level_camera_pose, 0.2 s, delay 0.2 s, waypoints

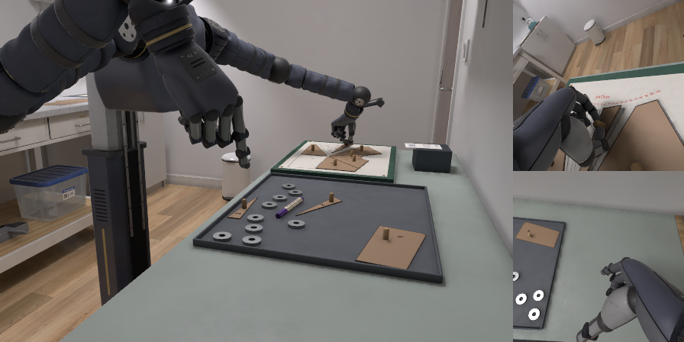R -59 108 580, -8 84 54, 74 41 -53, 72, tips 15 -12 123, 15 106 124, 6 44 75, -10 40 66, -21 39 60. L 349 327 1646, 0 100 0, 35 0 -94, 2, tips 17 -33 106, 18 -57 108, 6 -44 71, -9 -40 63, -21 -40 57. Base. Camera 363, 0 26 97, 100 0 0
R485527395492584554574541447072t500500500i500500500m500500500r500500500l500500500 L587582662500600500535500406002t500500500i500500500m500500500r500500500l500500500 B500500500

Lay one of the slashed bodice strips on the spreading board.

R485527395492584554574541446072i501500500 L587584661496600500534501406001t500500499i500502499m500500501l500500501
